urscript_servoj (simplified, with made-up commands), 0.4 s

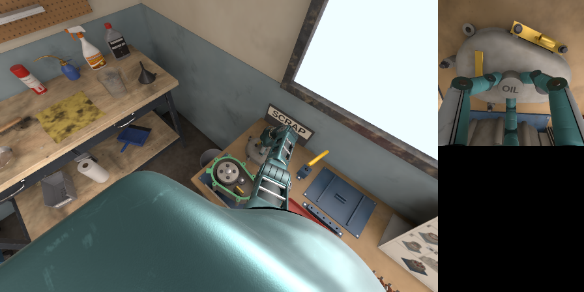R joints -18 39 39 36 -54 118, 576 215 55, 0 0 -100, -42 -91 0, 34, tips 0 -25 152, 21 12 151, -22 13 151. Torso joints 805. Base. Camera 78 49 864, 36 37 -86, 72 -69 0
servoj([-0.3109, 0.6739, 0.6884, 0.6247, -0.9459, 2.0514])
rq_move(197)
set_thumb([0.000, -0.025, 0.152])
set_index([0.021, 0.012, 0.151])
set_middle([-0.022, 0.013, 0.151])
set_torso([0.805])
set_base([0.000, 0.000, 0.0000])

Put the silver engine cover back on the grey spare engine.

servoj([-0.3110, 0.6363, 0.8409, 0.5824, -1.0404, 2.1279])
rq_move(223)
set_thumb([0.000, 0.008, 0.132])
set_index([-0.017, -0.010, 0.122])
set_middle([0.016, -0.010, 0.122])
